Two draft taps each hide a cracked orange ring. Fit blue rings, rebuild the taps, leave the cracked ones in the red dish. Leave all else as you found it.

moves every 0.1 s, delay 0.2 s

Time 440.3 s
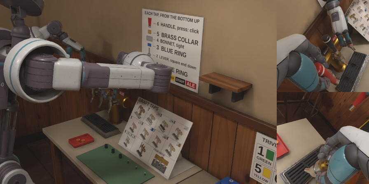C521 R451674680505600497411505545034t519532653i534585654m508587654e515609570 L399635711500600500400500496020t521463653i533422654m509424655e273628694

R500479500500501500500t502493500i500506500m501504500e502487500
R499482499500504500500t501498500i500501500m501500500e503487497
R497484497500508501500e505488492 L506499494
R493486494501513501500 L515499488500499500500
R492491488501516501500 L526499479500498500500
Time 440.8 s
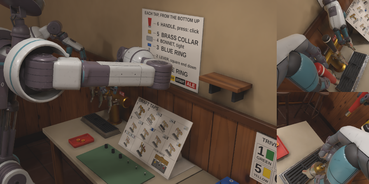C521 R451666680505600497412506547048t521524653i534592654m509592654e516603569 L399635711500600500400500496020t521463653i533422654m509424655e274628694

R492496482501518501500 L535498471500498500500
R493501476501519501500 L540498466500497500500
R495502473502519501500 L542499465500497500500
R498502471502519501500e510494466 L543500467501497500500
R500503470501519501500e508496465 L544503470501497500500
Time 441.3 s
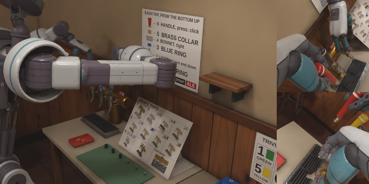C521 R447663671503600497431504573046t521525653i534591654m509592654e521599556 L415634698500600499400500492020t521463653i533422654m509424655e294637700

R500503470501519501500e506500466 L546505474500496499500
R499504471502518501500e505503468 L548507477500496499500
R497507472501518501500 L545510480500497500500
R496505474501517501500 L540509484500497500500
R496502480501514500500 L529507490
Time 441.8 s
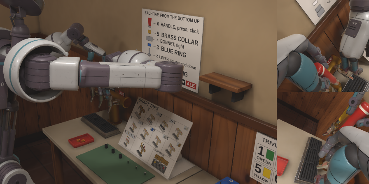C521 R446665655501600499460501592046t521525653i534591654m509592654e524600539 L440637684499600500401499485020t521463653i533422654m509424655e324645702

R496502486500510500500 L516508495501498499500
R497501493500506500500 L505505499
hold
hold
hold
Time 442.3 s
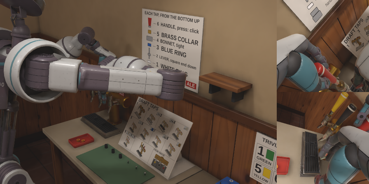C521 R445666647500600500479500598046t521525653i534591654m509592654e525603533 L451640680500600500402500482020t521463653i533422654m509424655e332647701

hold
L500500499
hold
L500500499
hold
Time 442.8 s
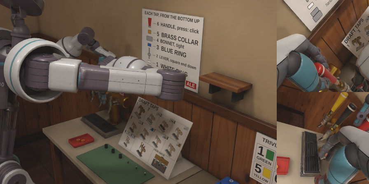C521 R445666648500600500479500598046t521525653i534591654m509592654e525603534 L451641680500600500402500482020t521463653i533422654m509424655e332647701

hold
hold
L500500501
L500501502
L500503501
L500505500
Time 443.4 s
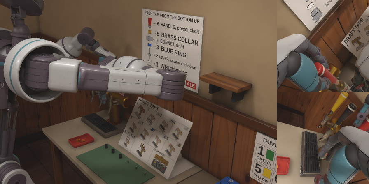C521 R445666648500600500479500598046t521525653i534591654m509592654e525603534 L451641680500600500402500482020t521463653i533422654m509424655e332647701

L500505500
L500505500
L500505500
L500505500
L500505500
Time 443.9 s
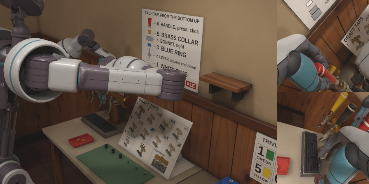C521 R445666648500600500479500598046t521525653i534591654m509592654e525603534 L451644680500600500402500482020t521463653i533422654m509424654e331648701

L500505500
L500505500
L500505500
L500505500
L500505500
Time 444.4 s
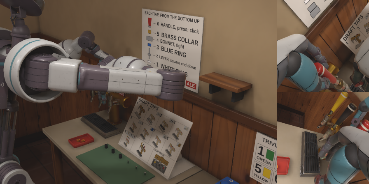C521 R445666648500600500479500598046t521525653i534591654m509592654e525603534 L451646681500600500402500482020t521463653i533422654m509424655e330650700

L500505500
L500506500
L500508500
R500500501 L500510501
L500512501
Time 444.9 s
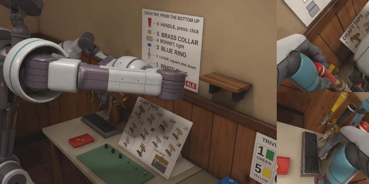C521 R445666647500600500479500598046t521525653i534591654m509592654e525603534 L451648680501600501402501482019t521463653i533422654m509424654e329650699

L500513501t503471490i498513496m499514494
R501501501 L501501501500500500500
Lt503470489i498514495m499515494
hold
L500501501
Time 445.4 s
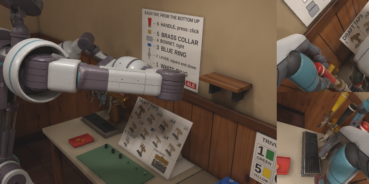C521 R445667647500600500479500598046t521525653i534591654m509592654e525603534 L451648680501600500402501482019t521463653i533422654m509424654e329651699

hold
hold
L500499500499500501500
L500498500t503474491i498512496m499513494
L500497500t502476492i498511497m500512495
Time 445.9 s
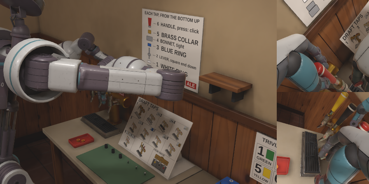C521 R445667648500600500479500598046t521525653i534591654m509592654e525603534 L451648680500600500402500482019t521462653i534422654m509424654e329650699

Lt502478493i498510497m500511495
Lt502479494m500510496
L500498500t501481494i499510497
Lt501486496i499507498m500507497
L500500500t500495499i500502499m500503499
L500502500t500500499i499500500m500499500
Lt500501500i499499500
Li499499500m500499500
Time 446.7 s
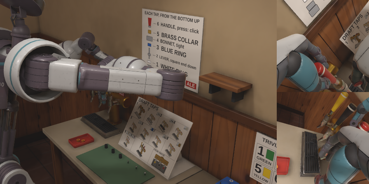C521 R445666648500600500479500598046t521525653i534591654m509592654e525603534 L451648680500600500402500482021t522464653i534421654m509423655e329650699

L500502500i500499500m500499500
Lt500502500i500497500m500497500
Lt500506500i500492500m500491500
Lt500508500i500492500m500490500
Lt500504500i500496500m500494500
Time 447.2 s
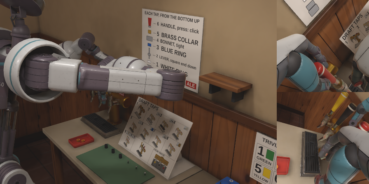C521 R445667648500600500479500598046t521525653i534591654m509592654e525603534 L451648680500600500402500482029t522467653i533417655m509419655e329650699

hold
Lm500501500
L500499500t500501500i500499500m500499500
L500493500t500505500i500495500m500495500
L500486500t500507500i500493500m500493500
L500482500
